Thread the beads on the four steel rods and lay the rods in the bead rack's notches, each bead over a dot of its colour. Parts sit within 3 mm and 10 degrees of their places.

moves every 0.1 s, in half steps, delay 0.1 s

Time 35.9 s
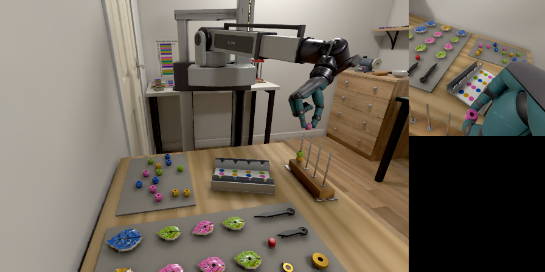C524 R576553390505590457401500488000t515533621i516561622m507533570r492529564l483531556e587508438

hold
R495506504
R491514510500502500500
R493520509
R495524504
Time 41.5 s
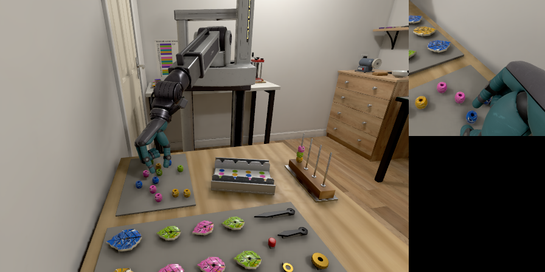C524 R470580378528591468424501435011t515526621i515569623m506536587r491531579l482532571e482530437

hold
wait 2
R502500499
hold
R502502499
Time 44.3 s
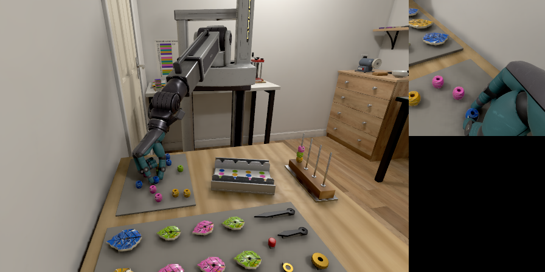C524 R468587376527591467424500435000t515536622i516563622m506535583r491530575l483531567e481536435

R502480499t501512496i502488497m500498496r500499496l502499496
R506460499502500499500m500499496r500499496l501499496
R529446503505504496500m500499496r500499496l501499496
R554444505506506493500m500499496r500499496
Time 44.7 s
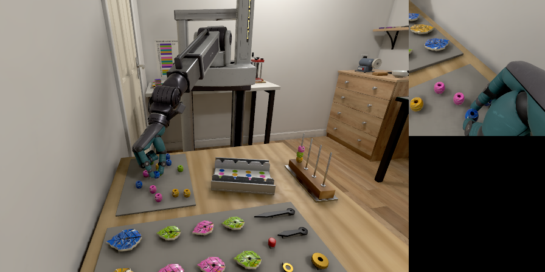C524 R470581376528591468423501436000t515535622i516562622m507533579r492529572l484530562e481532435

R579452507508510494500m500499496r500499496l501500498
R594460510510512493500m500499496r500499496l500501498
R601466511510514493500m500499496r500499496
R602470510509514496500
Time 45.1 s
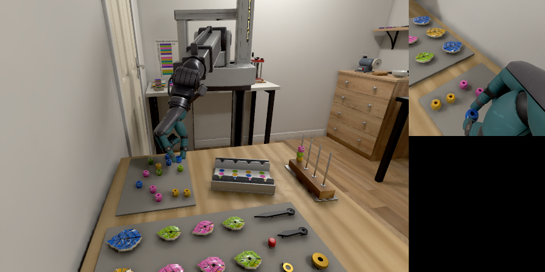C524 R488571378529591472419508443000t515535622i516562622m507532574r492528568l484530559e495521435

R602474510508516499500m500500497r500500497l500501499
R602474510506516499500
R603474512504516500500
R603474512503516501500
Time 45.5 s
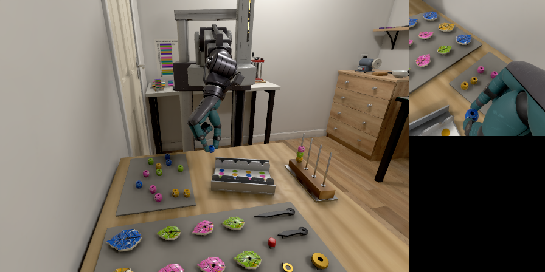C524 R511565381526592472412511454000t515535622i516562622m507532571r492528566l483531557e517514435

R603476512499516503500m500501499r500501498
R603478512497518503500
R603478512498518505500
R605478511495516504500
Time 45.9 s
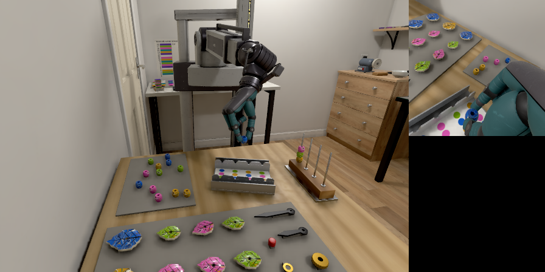C524 R533559384520593468406508466000t515536622i516562622m507533570r492529565l483531557e539510437

R606482513495516504500
R604484514493516505500
R601486513493516505500
R596490511494516502500
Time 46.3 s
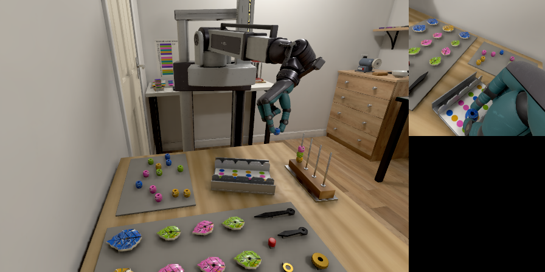C524 R557555387511592461402503479000t515536622i516562622m507533570r492529565l483531557e564508438

R582494508496512502500
R566496506496508502500
R545498504498506501500
R527498502500504500500
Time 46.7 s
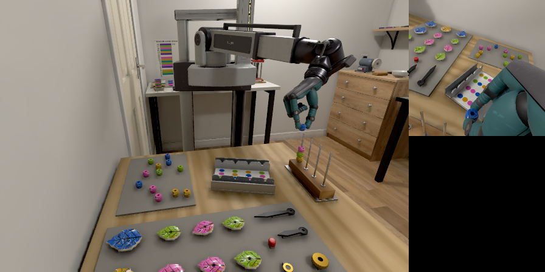C524 R574553389505590457401500487000t515536622i516562622m507533570r492529565l483531557e583508438

R513500501
R502500499
hold
hold
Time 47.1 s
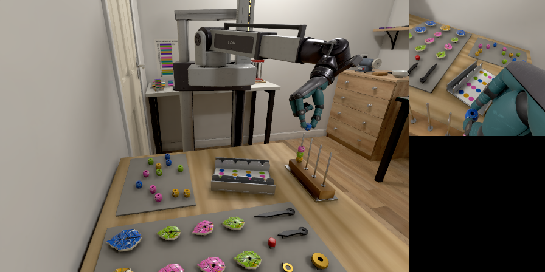C524 R576553389505590457401500489000t515536622i516562622m507533570r492529565l483531557e587508438

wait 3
R497500497t502512496r500500498
hold
hold
R497500499
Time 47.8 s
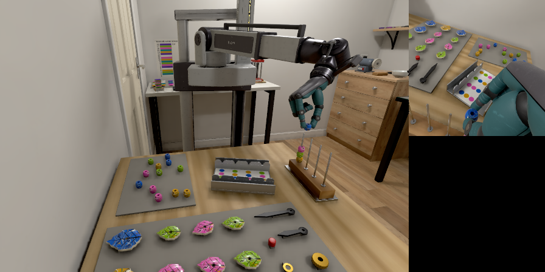C524 R576553389505590457401500488000t516536622i516562622m507533570r492529564l483531557e587508438

hold
R495504504
R493512509
R494520511
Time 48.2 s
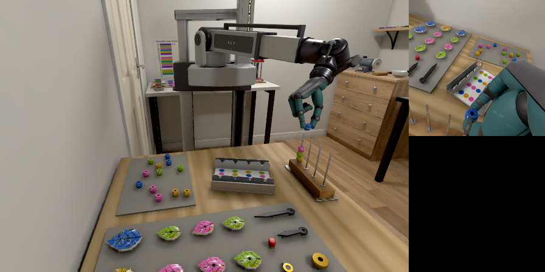C524 R576554390505590457401500488000t516536622i516562622m507533570r492529564l483531557e587509438

R496524506
R496530502
R497540499
R499544498
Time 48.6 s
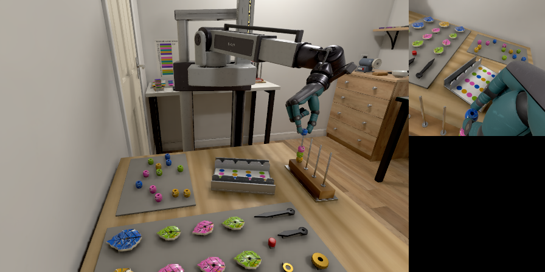C524 R575559391505590457401500488000t516536622i516562622m507533570r492529564l483531557e586513440

R499538498
R497526499
hold
hold
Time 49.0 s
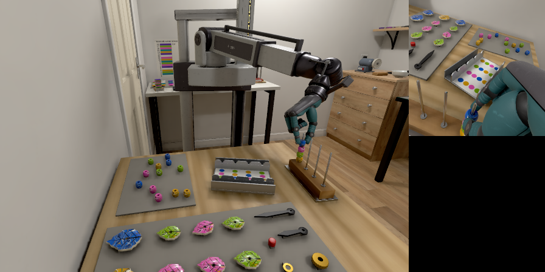C524 R575567391505590457401500488000t516536622i516562622m507533570r492529564l483531557e586520440

hold
hold
Rt502511496i501490498
Rt501506498i501496499m500500504
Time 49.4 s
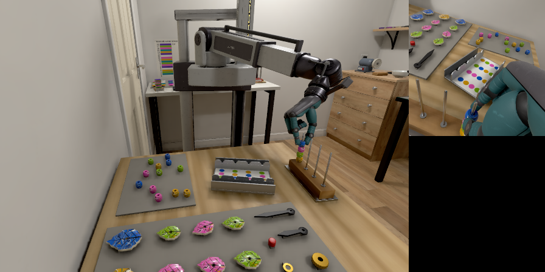C524 R575567391505590457401500488000t516536622i516562622m507533570r492529564l483531557e586520440

Rt500489503i500508501m499505523r499500501l500500501
Rt499472503i504530500m498536548r499501506l500500502
Rt499464501i505537497m499560546l500500508
Rt499466498i506525497m501563526r500502510l500500510
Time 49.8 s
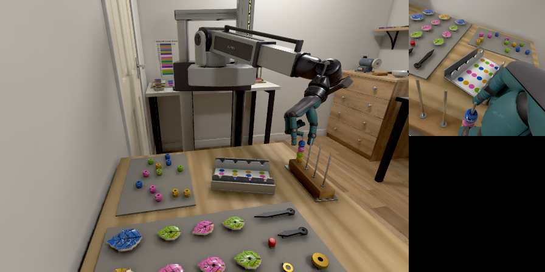C524 R575567391505590457401500488050t516511625i519589623m505564617r492529569l483531560e586520440

Ri505514497l499501510
Ri503507498m501518499r500502506l500501506
Rt500496499l500502503
R497496499t500500499i500499500m500499500l500501502
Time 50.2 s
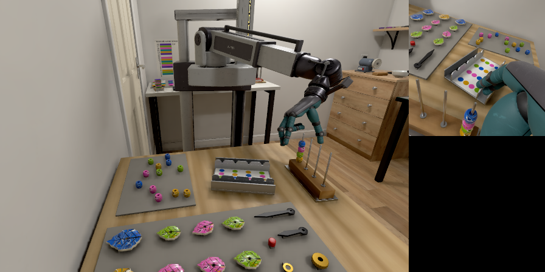C524 R575567391505590457401500488093t515491623i524603619m506604623r492531577l482532569e586520440

R497478499t500505499i500495502m500493500
R499460498t500508500i500492503m500490500
R499454498502498504500t500510500i500492502m500489500
R499458498503492507500t500510500i500492502m500490500
